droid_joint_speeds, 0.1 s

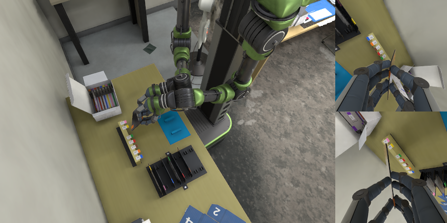R joints -55 5 108 -75 -85 -86, 507 69 1032, 71 2 -71, -55 64 -53, 0, tips 0 -8 145, 12 6 146, -12 7 147. L joints -5 -9 132 34 -55 133, 537 118 1061, 59 -15 -80, 55 -64 53, 0, tips 0 6 144, 12 -8 146, -12 -9 146. Torso joints 682. Base. Camera 673 537 1963, -25 -38 -89, -84 55 0

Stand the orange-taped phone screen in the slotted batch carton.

[0.00, 0.00, 0.00, 0.00, 0.00, 0.00, 1.00, 0.000, 0.000, 0.000, 0.000, 0.000, 0.000, 0.000, 0.000, 0.000, 0.00, 0.00, 0.00, 0.00, 0.00, 0.00, 1.00, 0.000, 0.023, 0.001, 0.000, -0.030, 0.000, 0.000, -0.030, 0.000, 0.000, 0.000, 0.000, 0.00]
